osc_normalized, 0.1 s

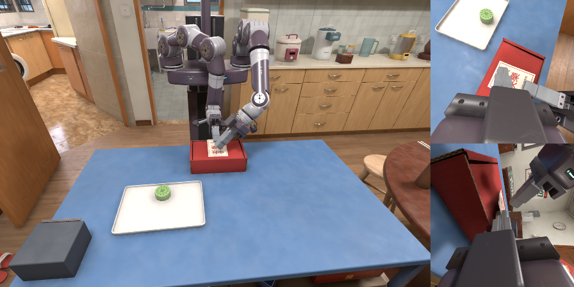R 521 -1 82, 98 -3 -19, 19 0 98, 0. L 593 0 108, 18 -69 -70, -97 -25 -1, 0. Base. Camera 1270 -96 566, -83 10 -55, 11 99 1

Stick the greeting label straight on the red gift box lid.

[-0.004, 0.000, -0.007, 0.000, 0.000, 0.000, 0.95, -0.001, -0.001, -0.041, 0.000, 0.000, 0.000, 0.91, 0.000, 0.000, 0.000]
